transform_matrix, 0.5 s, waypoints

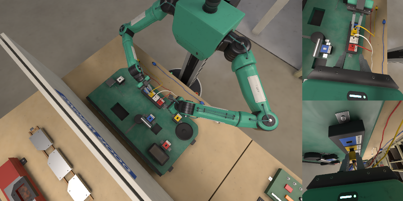R 488 -19 114, -2 74 -67, -100 -2 0, 21. L 487 153 211, 0 -58 -81, -100 -2 2, 42. Base. Camera 788 293 1145, -23 -24 -94, -71 71 0
right matrix: 0.018 -1.000 -0.016 0.488 -0.672 -0.024 0.740 -0.019 -0.740 -0.003 -0.672 0.114; gripper: 0.021
left matrix: 0.023 -1.000 -0.003 0.487 -0.812 -0.017 -0.584 0.153 0.584 0.016 -0.812 0.211; gripper: 0.042
base: 0.000 0.000 0.000

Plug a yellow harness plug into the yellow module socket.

right matrix: 0.018 -1.000 -0.015 0.488 -0.681 -0.024 0.732 -0.020 -0.732 -0.003 -0.681 0.102; gripper: 0.000
left matrix: 0.023 -1.000 -0.003 0.487 -0.812 -0.017 -0.583 0.153 0.583 0.016 -0.812 0.211
